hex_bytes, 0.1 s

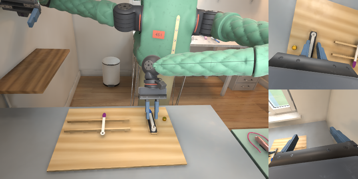R -386 125 572, 4 43 -90, -99 -10 -10, 110. L 98 471 541, 4 88 -47, -100 0 -9, 24. Camera 526, 3 54 84, 100 -5 0

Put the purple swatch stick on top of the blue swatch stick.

7FC8048008018008000008278DA7E08008007FFC81
